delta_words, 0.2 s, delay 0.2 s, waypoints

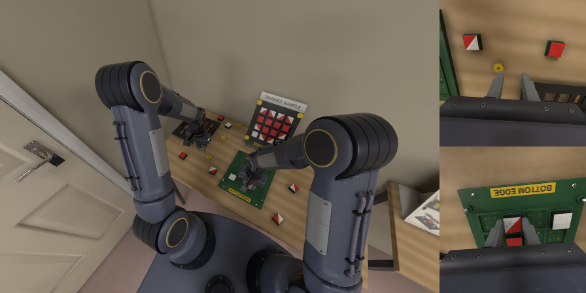R 138 691 289, 0 100 0, -87 0 50, 34. L -97 639 466, 0 100 0, -87 0 49, 31. Base. Camera 1546, 0 80 60, 100 0 0

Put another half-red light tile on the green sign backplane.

R right 10 up 28 near 5 tipaway 0 open 12 L tipaway 0 B500500501
